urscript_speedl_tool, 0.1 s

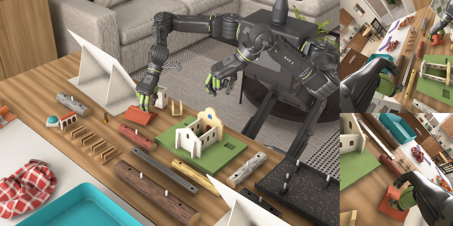R -87 948 1411, -2 100 1, -50 0 -86, 40, tips 15 19 124, 24 74 125, 6 74 125, -10 41 66, -21 39 59. L 163 688 1109, 0 100 1, 100 0 5, 28, tips 15 -25 124, 24 -68 125, 7 -69 125, -10 -40 66, -21 -39 60. Base. Camera 1789, 0 57 82, 100 0 0

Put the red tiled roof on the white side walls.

speedl(in_tool([-0.125, -0.004, -0.032, 0.02, 0.04, -0.01]), a=5) # right
rq_move(150) # right
set_thumb([0.000, 0.000, 0.000]) # right
set_index([0.000, 0.000, 0.000]) # right
set_middle([0.000, 0.000, 0.000]) # right
set_ring([0.000, 0.000, 0.000]) # right
set_little([0.000, 0.000, 0.000]) # right
speedl(in_tool([0.000, 0.000, 0.000, 0.00, 0.00, 0.00]), a=5) # left
rq_move(180) # left
set_thumb([0.000, 0.000, 0.000]) # left
set_index([0.000, 0.000, 0.000]) # left
set_middle([0.000, 0.000, 0.000]) # left
set_ring([0.000, 0.000, 0.000]) # left
set_little([0.000, 0.000, 0.000]) # left
set_base([0.000, 0.000, 0.00])
